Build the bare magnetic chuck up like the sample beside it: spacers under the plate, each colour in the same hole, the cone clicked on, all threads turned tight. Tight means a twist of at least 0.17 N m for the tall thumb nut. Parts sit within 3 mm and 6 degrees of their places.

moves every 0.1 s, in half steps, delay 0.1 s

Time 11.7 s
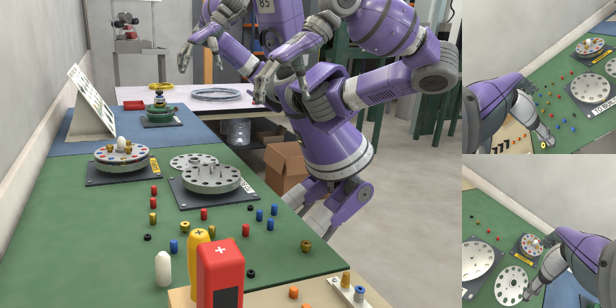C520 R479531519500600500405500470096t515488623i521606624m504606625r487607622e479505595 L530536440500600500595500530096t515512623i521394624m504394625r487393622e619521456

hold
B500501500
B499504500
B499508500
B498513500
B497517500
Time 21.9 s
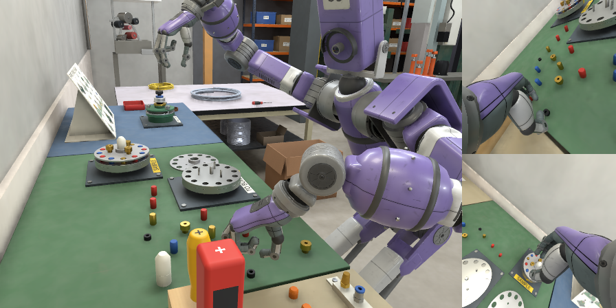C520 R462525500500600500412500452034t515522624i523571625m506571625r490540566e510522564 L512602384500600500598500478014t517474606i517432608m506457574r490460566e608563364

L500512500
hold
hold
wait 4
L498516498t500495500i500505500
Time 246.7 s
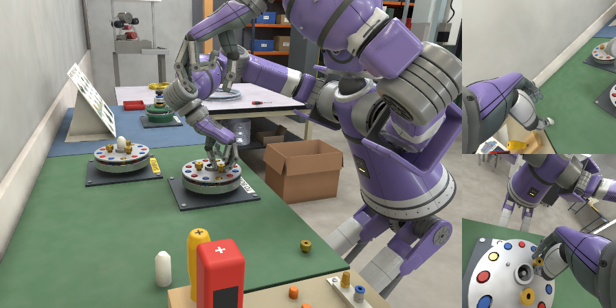C520 R496590469500600500598500481011t510533623i526557625m505561625r490543555e502527534 L492525404501600500599499510044t515483624i524423626m506424625r490460566e570520378

Rt501499500i500502500m500501500
R500498498t502499500i500502500m500502500
R500496500t502499500i500502500m500502500
R500480500t502495500i500507500m500506500r500499502
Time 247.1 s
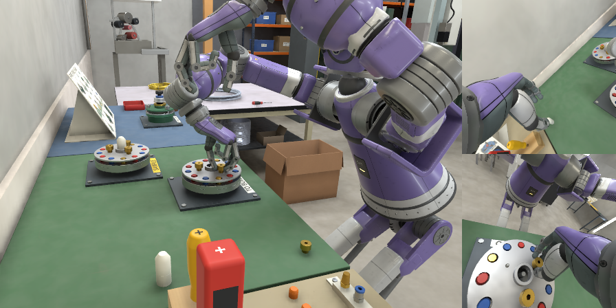C520 R496589469500600500598500480017t509530623i526560625m505563625r490543555e502527534 L492525404500600500599500510044t515483624i524423626m506424625r490460566e570520378

R500468500500494500500t504489500i499513500m501511500r500499505
R500476500500456500500t505489500i499513500r500499505e503492460
R500492500500416500500t504493500i498508500r500499505e501504428
R500500498500398500500t502498501r500499505e504508422
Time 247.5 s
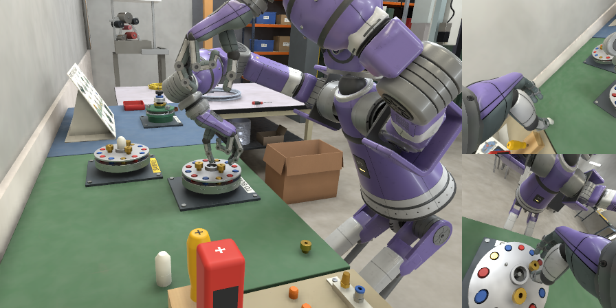C520 R496584469500600500600500501039t514519624i525573625m506573625r490542560e502525531 L492525404500600500599500510044t515483624i524423626m506424625r490460566e570520378

R500502498500392500500r500499505
R500500500500394500500r500499503
R500502500502394500500t500501500r500499502
R500502500502392502500i500500501e516480468
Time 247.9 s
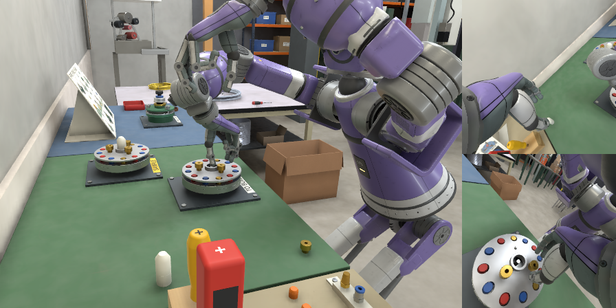C520 R496585469501600499571500571040t515518625i524574625m506574625r490541565e504526517 L492525404500600500599500510044t515483624i524423626m506424625r490460566e570520378

R500500500500392502500e521460476
R500498500500392500500
R500500500500394500500e511470509
R500500500500396500500
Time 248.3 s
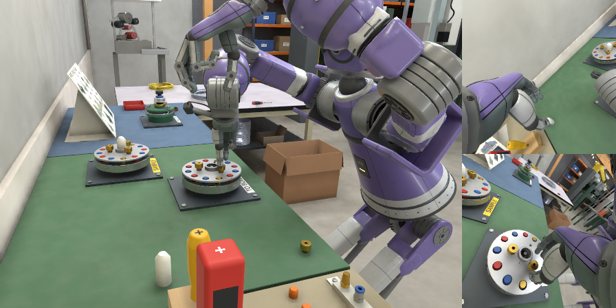C520 R496585469501600499498501600040t515519624i524574626m506574625r490540566e507520513 L492525404500600500599500510044t515483624i524424626m506424625r490460566e570520378

R500500500500396500500
R500500500500396500500
R500500500500396500500e499484560
R502500500500396500500e493498574
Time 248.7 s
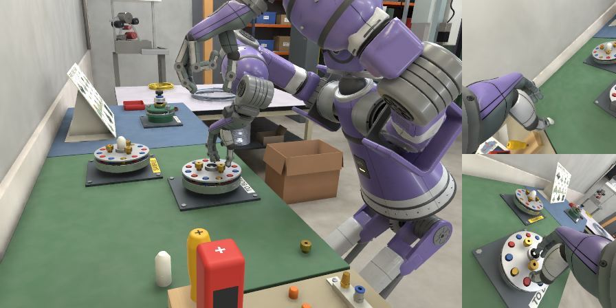C520 R496585469501600500428500569040t515519624i524574626m506574625r490540566e507516521 L492525404500600500599500510044t515483624i524423626m506424625r490460566e570520378

R502500500498396500500
R500500502498396500500
R500496498500404500500
R512476483500432500500
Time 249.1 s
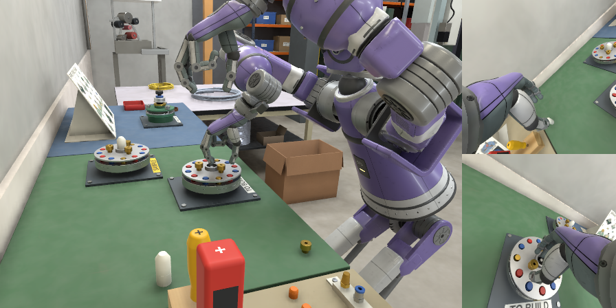C520 R496585469500600500400500498040t515519624i524574626m506574625r490540566e506517539 L492525404500600500599500510044t515483624i524423626m506424625r490460566e570520378

R525460465498464500500
R540476438498472500500
R552506422500468498500
R557522416500466498500
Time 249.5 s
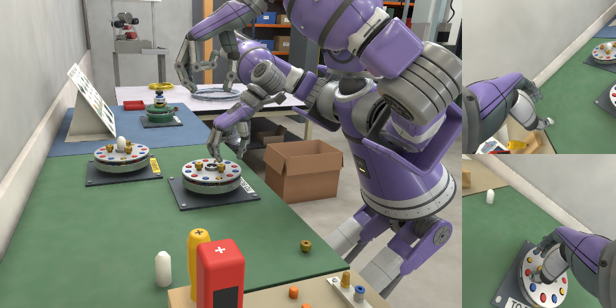C520 R503580460500600500406500467040t515519624i524574626m506574625r490540566e506517542 L492525404500600500599500510044t515483624i524424626m506424625r490460566e570520378

R557524416500466500500
R559524417498464500500
R561524415498464500500
R557524416498464500500e507514426
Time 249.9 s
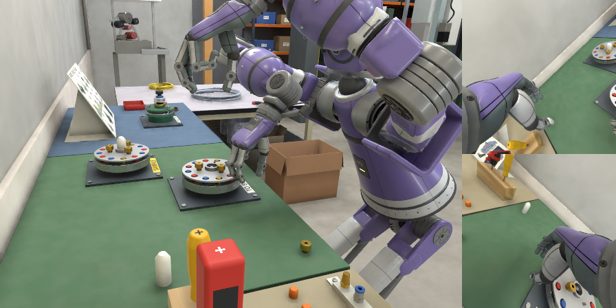C520 R514584444500600500416500446040t515519624i524574626m506574625r490540566e505520525 L492525404501600500599499510044t515483624i524423626m506424625r490460566e570520378

R557524416498464500500
R557522414498464500500
R559522415500464500500
R557524416500466500500e509554431
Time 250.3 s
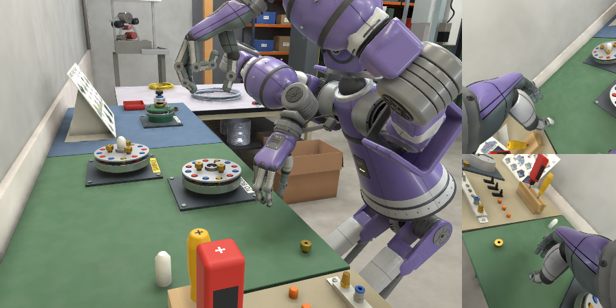C520 R526589425500600500434500425040t515519624i524574626m506574625r490540566e507523509 L492525404501600500599499510044t515483624i524423626m506424625r490460566e570520378

R557524416498466500500e502586436
R552530424498468500500e506596438
R544532435498472500500e514570449
R525522463498484500500e512536471
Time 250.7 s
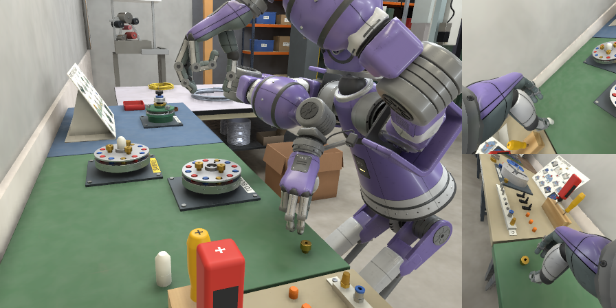C520 R539595408500600501455500411040t515519624i524574626m506574625r490540566e509538494 L492525404500600500599500510044t515483624i524423626m506424625r490460566e570520378

R510508487498494500500e505512489
hold
hold
hold
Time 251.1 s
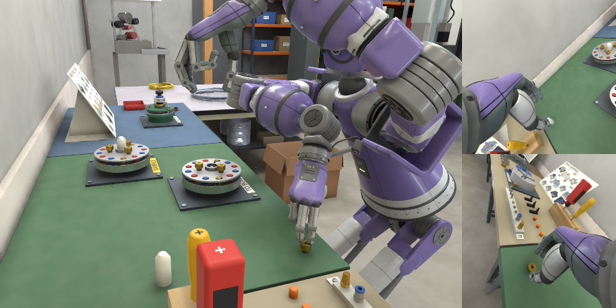C520 R542597403500600500461500408040t515519624i524574626m506574625r490540566e511543490 L492525404500600500599500510044t515483624i524424626m506424625r490460566e570520378

R498500500
hold
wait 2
R498516502t500505500i500494499m500496500e496526501
R498530504e494544503
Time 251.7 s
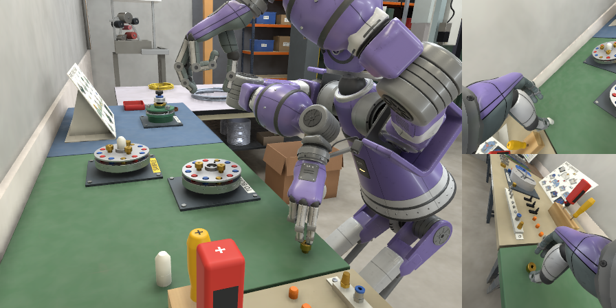C520 R542598403500600500461500408040t515519624i524574626m506574625r490540566e511543490 L492525404500600500599500510044t515483624i524424626m506424625r490460566e570520378

R498534504t500505500i500494500m500496500e496546501
R500526502t500504500i500496500m500496500e498536502
R500520500t500504500i500496500m500496500e500530500
R500510498t500504500i500495500m500496500e500522500
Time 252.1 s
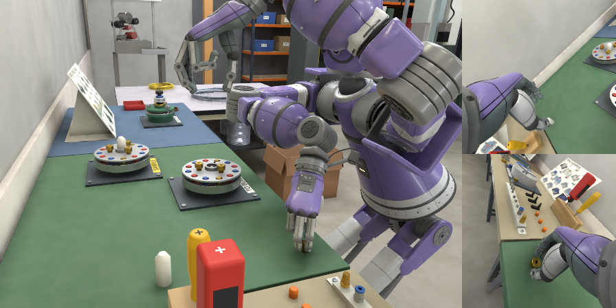C520 R542604404500600500461500408027t515525624i524566625m506568625r490540566e510552491 L492525404501600500599499510044t515483624i524423626m506424625r490460566e570520378

Rt500504500i500496500m500496500e500514500
Rt500504500i500496500m501496500
Rt500504500i500495500m501496500
Rt500499500i500499500m500496500
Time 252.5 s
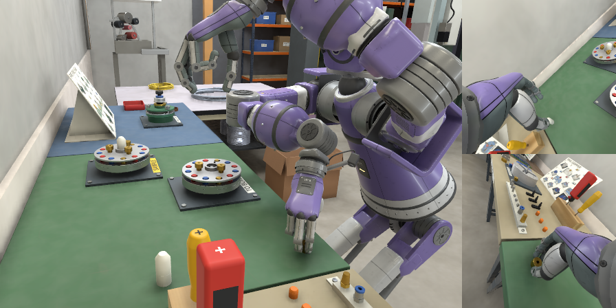C520 R541605403500600500461500408019t515529625i524562626m506563625r490540566e510555491 L492525404500600500599500510044t515483624i524423626m506424625r490460566e570520378

Rt500499500m500495500
Ri499501499m500495500
Rm500498500
Rt501508498i500497499m500499499r500500499
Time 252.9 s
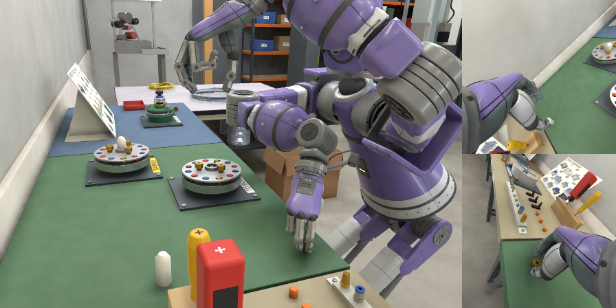C520 R541605403500600500461500408018t515528625i524562625m507559626r490540566e510555491 L492525404500600500599500510044t515483624i524423626m506424625r490460566e570520378

R500498500t501511497i500495499m499498498r500500497
R500496500
R500486500t500510498i499494499m500496498r500500497
R497476508t501510497i499493498m500495498r500500497
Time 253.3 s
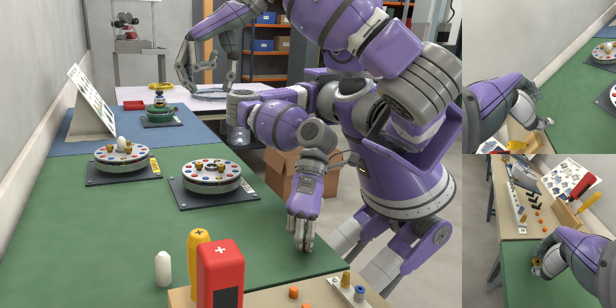C520 R542604403500600500461500408015t515531624i524562625m506559625r490540563e510554491 L492525404500600500599500510044t515483624i524423626m506424625r490460566e570520378

R477470537500502500500t501511497
R455470571500504500500r500500497
R442470590500506500500t501512497i498493498r500500497
R440470591502506498500t502514496i498492498m500495498
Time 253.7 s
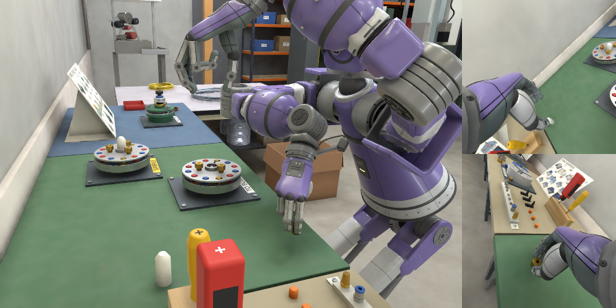C520 R535598414500600499459499409014t515531624i524561625m506559625r490540560e506551498 L492525404500600500599500510044t515483624i524424626m506424625r490460566e570520378

R444472590502504498500t502516495i498491497m500494497r500501498
R444472592502506500500i498490497m500493497r500501498
R442470592502506500500
R442470592502506498500r500501499
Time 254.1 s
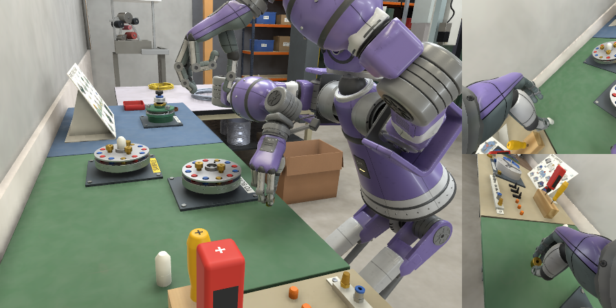C520 R523592433500600500455500411014t515531624i524561625m506559624r490541557e499548520 L492525404500600500599500510044t515483624i524423626m506424625r490460566e570520378

R442472590500506498500
R442472592500506500500
R444472590502504500500r500501499
R442470592502506500500
